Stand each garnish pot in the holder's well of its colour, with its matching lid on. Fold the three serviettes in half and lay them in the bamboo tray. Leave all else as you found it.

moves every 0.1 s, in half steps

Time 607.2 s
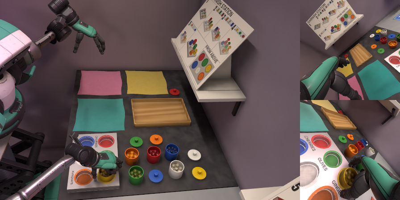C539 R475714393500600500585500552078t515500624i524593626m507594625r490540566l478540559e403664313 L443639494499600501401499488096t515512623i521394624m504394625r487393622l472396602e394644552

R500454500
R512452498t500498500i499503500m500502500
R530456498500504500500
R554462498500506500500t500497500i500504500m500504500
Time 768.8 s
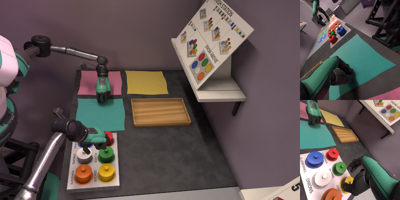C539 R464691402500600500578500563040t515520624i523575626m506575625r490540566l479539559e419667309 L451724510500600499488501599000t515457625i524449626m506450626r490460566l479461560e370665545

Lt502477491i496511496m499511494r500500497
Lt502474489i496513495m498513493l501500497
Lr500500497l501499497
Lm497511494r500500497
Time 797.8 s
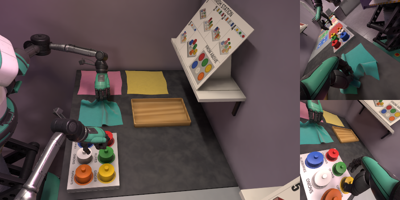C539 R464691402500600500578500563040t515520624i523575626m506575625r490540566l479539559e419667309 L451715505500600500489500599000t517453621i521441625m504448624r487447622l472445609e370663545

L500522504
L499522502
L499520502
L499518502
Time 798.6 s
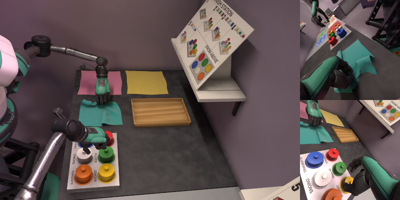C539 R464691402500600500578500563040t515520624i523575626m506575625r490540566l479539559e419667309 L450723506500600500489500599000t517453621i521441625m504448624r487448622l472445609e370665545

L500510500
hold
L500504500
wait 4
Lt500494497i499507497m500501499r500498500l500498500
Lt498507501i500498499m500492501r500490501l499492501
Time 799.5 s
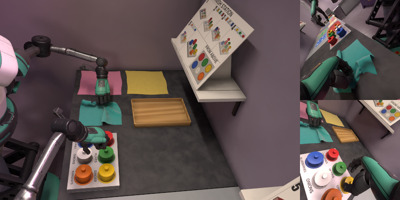C539 R464691402500600500578500563040t515520624i523575626m506575625r490540566l479539559e419667309 L451724506500600500489500599000t517453621i521441625m504448624r488448621l472445609e370665544

Lt498522504i500488501m500485502r500482501l500483500
Lt498527504i500485501m500481502r500480500l500483500
Lt499524503i500484502m500481502r500486499l501490500
Lt499516501i500486501m500484501l501493499
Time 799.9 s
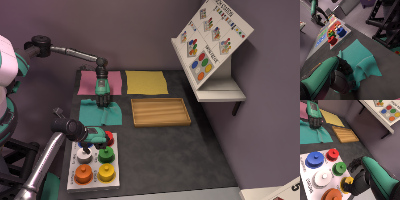C539 R464690402500600500578500563040t515520624i523575626m506575625r490540566l479539559e419667309 L451724506500600500489500599030t515476624i521431625m504431625r487428622l472427610e370665545

Lt499511500i500488501m500488500
Lt500507500i500490501m500491500
hold
Lt500499500i500495501m500496500r500502500l500501500
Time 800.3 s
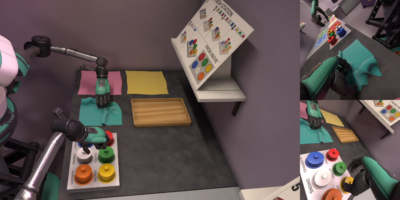C539 R464690402500600500578500563040t515520624i523575626m506575625r490540566l479539559e419667309 L451724506500600500489500599048t515485624i521426625m504420625r487425621l473424609e370665545

Lt501488499i500502500m500502500r500503500l500502500
Lt502479497i500507499m500506500
Lt502476495i500510498m500508499
Lm500507499r500502500l500502500
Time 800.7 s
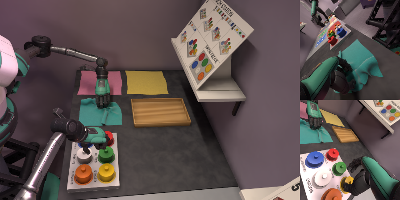C539 R464691402500600500578500563040t515520624i523575626m506575625r490540566l479539559e419667309 L451724506500600499489501599025t516467622i521432624m504422625r487428621l472426609e370665544

Lt500495499i500503500m500504500r500499501l500500501
Lt499514504i500490502m500497501r500492501l500496501
Lt498530505i500479502m500489501r500485501l500485500
Lt499532503i500477501m500487501r500486500l500484499
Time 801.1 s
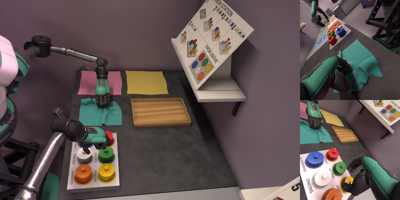C539 R464690402500600500578500563040t515520624i523575626m506575625r490540566l479539559e419667309 L451724506500600500489500599033t516473624i521430625m504421625r487421622l472420610e370665544

Lt499524501i501477501m500487501r500489499
Lt500517499i501482499m500491500
Lt500511499i501485499m500493500
Li500489499m500494500
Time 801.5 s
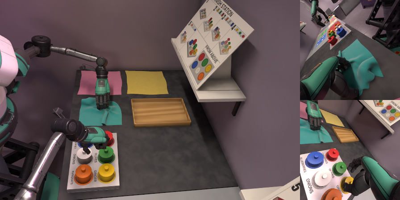C539 R464691402500600500578500563040t515520624i523575626m506575625r490540566l479539559e419667309 L451724506500600499489501599073t515497624i521406625m504412625r487411621l472409609e370665545

Li500501500
Lt501500500m500497501r500501500l500501500
Lt500488501i500508501m500502501r500504500l500504501
Lt501479500i499510501m500505500
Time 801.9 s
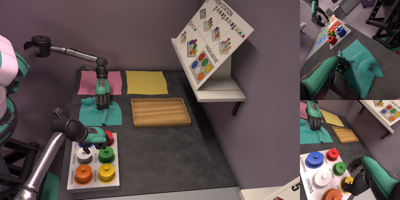C539 R464690402500600500578500563040t515520624i523575626m506575625r490540566l479539559e419667309 L451724506500600499489501599074t515499624i521408625m504412625r487412621l472411609e370665545

Lt501477500i499511501m500506500r500504500l500503500
Lt501486499i500508500m500506500r500504500l500503500
Lt500493499i500507500m500505500r500506500l500506500
Li500507499m500505500r500508500l500507500
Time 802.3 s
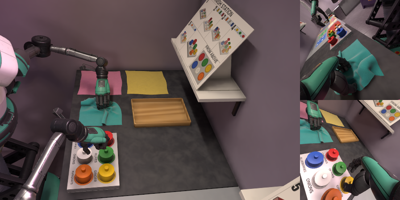C539 R464690402500600500578500563040t515520624i523575626m506575625r490540566l479539559e419667309 L451724506500600499489501599050t516481624i521413625m504418625r487417621l472416609e370665544

L499504502t500501500i500506500m500504500r500507500l500506500
Li500506500l500504500
L498500503t500504501i500502501m500499501r500499500l500499500
L498496503t500505500i500504500r500497500l500497500
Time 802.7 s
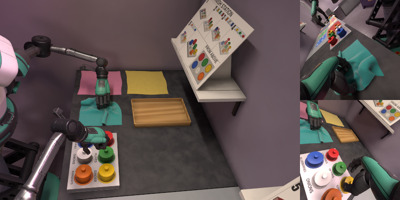C539 R464691402500600500578500563040t515520624i523575626m506575625r490540566l479539559e419667309 L451724506500600499489501599048t515481624i521415625m504422625r487423621l472422609e370665544

L499488502t500512500i500498500m500491500r500489500l500489500
L500478500t500505500i500502500m500497500r500495500l500493500
L500470500t500508500i500495500m500494500r500492500l501493499
L500468500500498500500t500502500i500499500m500499500r500499500l501500500
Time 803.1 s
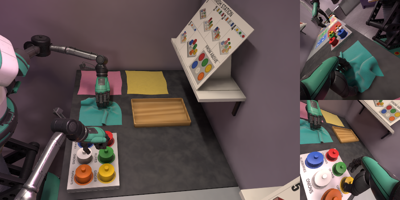C539 R464690402500600500578500563040t515520624i523575626m506575625r490540566l479539559e419667309 L451720506500600500489500599059t515490624i521416626m504416625r487415621l472412609e370665545

L507464500500496500500t500507500i500493500m500494500r500493500l501496499
L517458503500492500500t500501500i500499500m500499500r500499500l500499500
L529452506500484500500t500504500i500496500m500496500r500496500l500497499e517488499
L538448507500480500500t500501500i500499500m500499500r500499500l500499500
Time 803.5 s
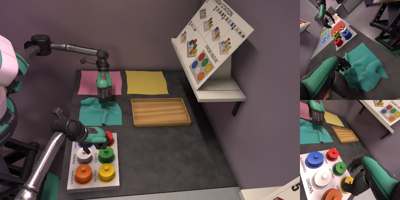C539 R464691402500600500578500563040t515520624i523575626m506575625r490540566l479539559e419667309 L454712507500600500482500598068t515495624i521412626m504412626r487411622l473409609e371663545

L536452506500480500500r500499500
L526464504500484500500
L515480502
hold
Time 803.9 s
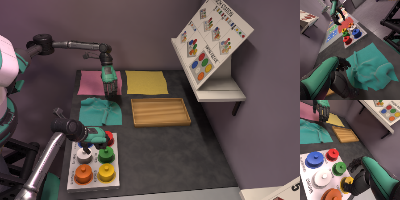C539 R464690402500600500578500563040t515520624i523575626m506575625r490540566l479539559e419667309 L460704508500600500472500596070t515496624i521411626m504411626r487410622l473408608e374662544

hold
L500500500
hold
Rt500497501i500504501m500501500r500500501
Rt500488502i500513502m500509501r500497509l500500502
Rt500477501i498520501m499520501r499505534l501500523
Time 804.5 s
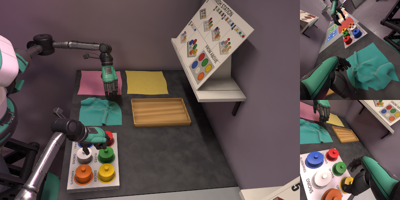C539 R464691402500600500578500563054t515512626i523584627m506580626r490538572l479539561e419667309 L460704508500600500472500596070t515496624i521411626m504411626r487410622l473408608e374662544

Rt500474498i498525497m498525500r497542554l498521545
Rt500480497i498518497m498523499r498561545l492555542
Rr499555520l492559521
Rr499531500l495544498
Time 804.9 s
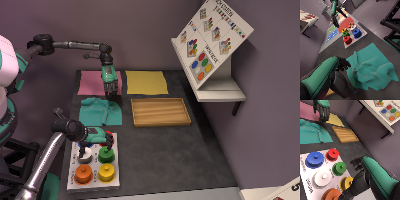C539 R464691402500600500578500563096t515488623i521606624m504606626r488597624l472592608e419667309 L460704508500600500472500596070t515496624i521411626m504411626r487410622l473408608e374662544

Rr500514497l500518494
R499500502t500501500i500499500m500499499r499506499l501507496 Li500501500r500501500
R491500515500496500500 L501500498
R479500534500492500500t500503501i500498501m500497500r500498500l500499500 L504502498500498500500t500498500m500502500r500502500l500501501
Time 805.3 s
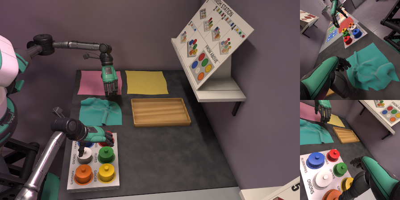C539 R463691404500600500577500564096t515489623i521604624m504605625r487606622l473601604e420667310 L460704507500600500472500596070t515496624i521411626m504411626r487411622l473408608e374662544

R467500557500488500500t500502501 L508504495t500496500m500501500r500501500
R460500574500484500500t500504501i500496501m500497500r500499500l499500500 L510506495500498500500t500491500i500502500m500502500r500502500l500502501
R459502583500482500500t500506501m500499500r500497500 L511508493500498500500t500499500i500499500m500501500
R459502583500482500500t500509502i500495501m500498500r500495500l499500500 L511508493t500495500i500503500m500503500r500502500l500501500
